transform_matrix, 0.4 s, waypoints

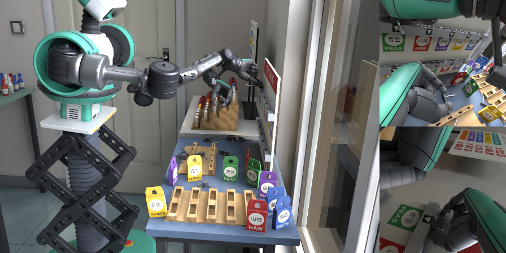R 652 204 277, 84 2 -55, -1 100 1, 16, tips 15 25 124, 16 70 125, 7 43 70, -10 40 60, -22 40 55. L 494 145 201, -19 -81 -55, -98 19 6, 8, tips 15 -30 124, 15 -64 126, 6 -43 74, -10 -40 66, -21 -39 59. Base. Camera 528 -1213 583, -11 94 -33, 99 11 0
right matrix: -0.549 -0.012 0.836 0.652 0.002 1.000 0.016 0.204 -0.836 0.010 -0.549 0.277; gripper: 0.016; thumb: 0.015 0.025 0.124; index: 0.016 0.070 0.125; middle: 0.007 0.043 0.070; ring: -0.010 0.040 0.060; little: -0.022 0.040 0.055
left matrix: -0.058 -0.980 -0.190 0.494 -0.552 0.190 -0.812 0.145 0.832 0.058 -0.552 0.201; gripper: 0.008; thumb: 0.015 -0.030 0.124; index: 0.015 -0.064 0.126; middle: 0.006 -0.043 0.074; ring: -0.010 -0.040 0.066; little: -0.021 -0.039 0.059
base: 0.000 0.000 0.000

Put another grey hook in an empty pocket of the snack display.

right matrix: -0.564 0.000 0.826 0.606 0.011 1.000 0.007 0.188 -0.826 0.013 -0.564 0.298; gripper: 0.018; index: 0.015 0.070 0.125; middle: 0.007 0.043 0.074; ring: -0.010 0.040 0.065; little: -0.022 0.040 0.058
left thumb: 0.015 -0.031 0.124; index: 0.015 -0.064 0.125; middle: 0.006 -0.043 0.075
